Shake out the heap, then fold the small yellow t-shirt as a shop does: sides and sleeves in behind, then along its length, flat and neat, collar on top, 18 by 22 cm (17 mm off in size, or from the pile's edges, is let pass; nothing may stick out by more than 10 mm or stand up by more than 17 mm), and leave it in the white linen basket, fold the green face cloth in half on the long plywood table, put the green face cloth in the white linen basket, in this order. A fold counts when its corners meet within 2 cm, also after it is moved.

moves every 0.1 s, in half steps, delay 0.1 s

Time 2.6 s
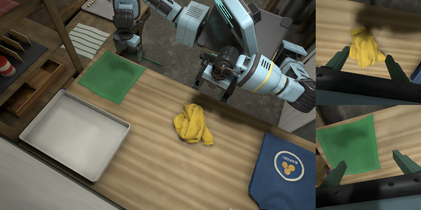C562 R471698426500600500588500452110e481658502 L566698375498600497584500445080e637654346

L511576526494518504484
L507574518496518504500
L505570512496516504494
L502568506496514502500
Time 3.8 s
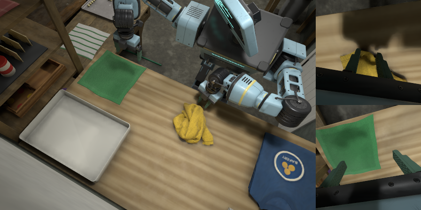C562 R471698426500600500588500452110e481658502 L569739381490599491567500425036e634671339

hold
L492512494504504496500
L483524489508508492497
L482526491508510492500
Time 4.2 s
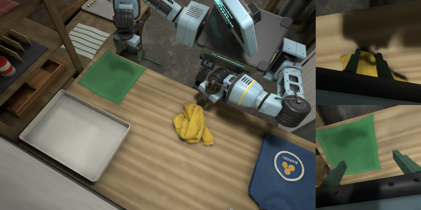C562 R471698426500600500588500452110e481658502 L568740380490599491566500425036e634672339

L486520493506508492500
L492518494504504496500
L494516496502502498500
L496512496
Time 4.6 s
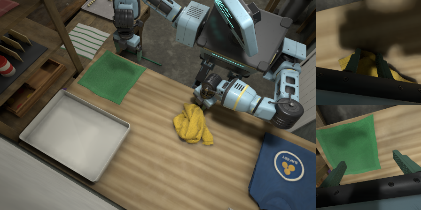C562 R471698426500600500588500452110e481658502 L565744379496600497561500421036e631677339

L498510498
L498508498
L498510498
hold
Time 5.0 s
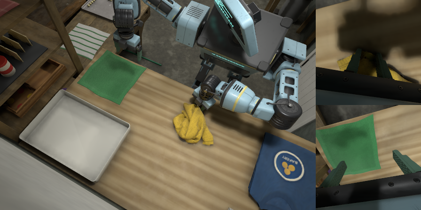C562 R471698426499600500588500452110e481658502 L565746378496600496561500421033e630678339

hold
L500510500500500500493
L500508500
L500508500502500500500
hold
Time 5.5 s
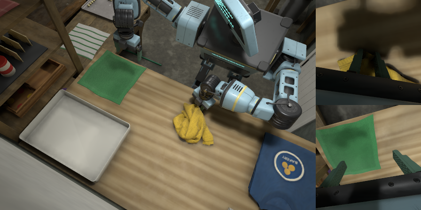C562 R471698426500600500588500452110e481658502 L565746378496600496561499421027e630678339

L500508500502500500493
hold
L500506500
hold
L500506500500500500495
